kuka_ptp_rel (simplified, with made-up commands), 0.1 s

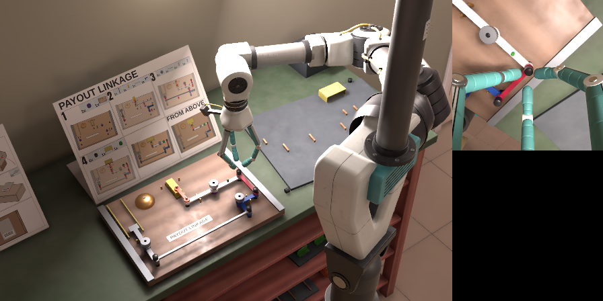R joints 60 47 -69 103 -110 93 -34, 467 -165 93, 0 0 -100, -7 -100 0, 19, tips 0 -16 200, 14 8 200, -14 8 200. Torso joints 471. Base. Camera -389 807 1395, 49 -53 -70, -76 -65 -4

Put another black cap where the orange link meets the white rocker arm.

PTP_REL {A1 0.08, A2 1.43, A3 0.38, A4 0.38, A5 0.61, A6 -0.06, A7 -0.98}
GRIP(21.8)
